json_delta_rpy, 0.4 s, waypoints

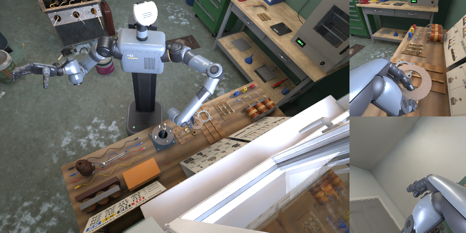R 453 -461 629, 98 -8 17, -15 -89 43, 96, tips 17 -13 122, 29 106 123, 6 107 125, -18 107 121. L 457 348 205, 38 42 -82, 85 -50 14, 7, tips 16 -29 124, 25 -60 125, 6 -44 67, -13 -41 60. Base. Camera 987 66 1344, -46 13 -88, 4 99 12

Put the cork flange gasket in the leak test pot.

{"right": {"position": {"x": -0.3, "y": -0.1, "z": 0.2}}, "left": {"position": {"x": 12.1, "y": -135.2, "z": 93.6}, "rotation": {"roll": -1.9, "pitch": -2.4, "yaw": 2.0}, "grip": 0.00, "thumb": {"thumb_x": 1.4, "thumb_y": -7.0, "thumb_z": -1.4}, "index": {"index_x": -1.0, "index_y": 6.8, "index_z": -2.2}, "middle": {"middle_x": 0.0, "middle_y": 0.0, "middle_z": -0.1}, "ring": {"ring_x": 0.1, "ring_y": -0.1, "ring_z": 0.0}}, "base": {"forward": -0.1, "left": 0.0, "turn_left": 0.0}}
